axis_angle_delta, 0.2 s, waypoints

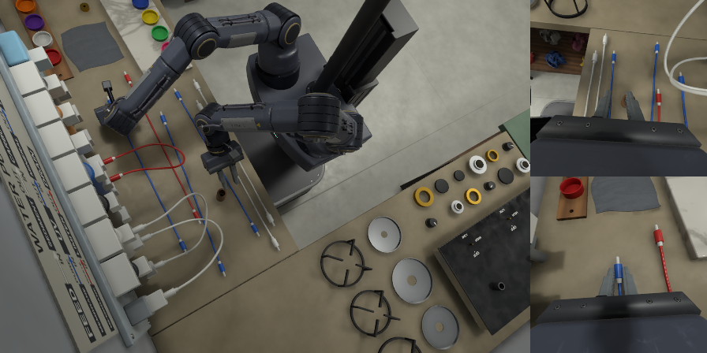R 628 -254 877, 0 -65 -76, -100 0 0, 14. L 424 168 971, 0 65 -76, 100 0 0, 26. Base. Camera 663 385 2087, -29 -16 -94, -86 48 18

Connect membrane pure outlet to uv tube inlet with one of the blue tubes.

right position: 0.0 -1.1 1.2; rotation: 0.33 -0.79 0.52 0.1; gripper: 0.0
left position: 1.5 -0.2 -0.1
